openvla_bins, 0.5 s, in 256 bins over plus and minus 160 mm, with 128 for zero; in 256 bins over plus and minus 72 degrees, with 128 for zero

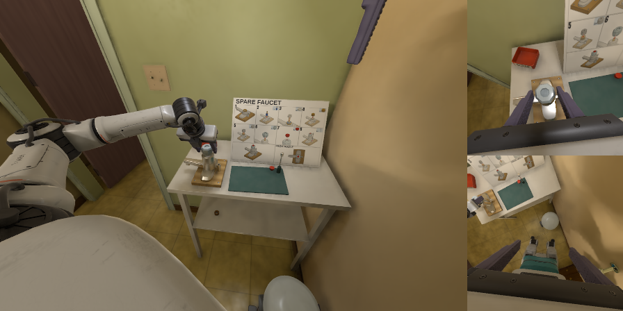R 185 -84 127, 0 80 60, 79 37 -49, 128. L -114 -26 666, 6 36 93, 99 8 -10, 60. Base. Head 38 37. Camera 515, 0 -80 -60

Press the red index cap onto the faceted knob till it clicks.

128 128 128 128 128 128 255 140 93 103 128 142 138 69 128 128 128 128 128
